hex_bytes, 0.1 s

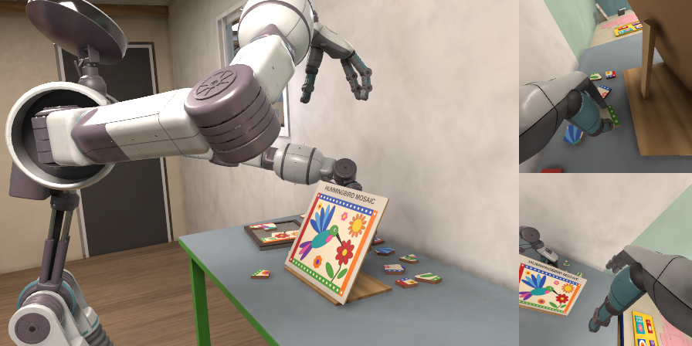R 179 -9 1053, 0 100 0, 97 0 24, 119, tips 21 -14 152, 30 130 154, 6 130 155. L 303 471 1364, -19 97 -16, -64 1 77, 14, tips 21 -38 153, 22 -90 155, 9 -55 79. Base. Camera 538, -1 16 99, 100 6 0

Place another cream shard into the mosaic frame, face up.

8008008008008008000008008008008008008008008008007F48F87817F07F6843FFF80080D80D8007F3800800800800800800800
